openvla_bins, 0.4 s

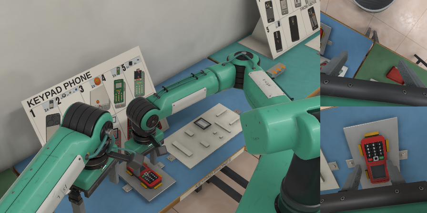R -45 178 1254, 0 77 64, -73 44 -52, 54. L -130 193 890, 0 77 64, -46 57 -68, 110. Camera 987, 0 -77 -64

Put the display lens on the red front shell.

168 89 156 128 128 128 108 128 128 128 128 128 128 255
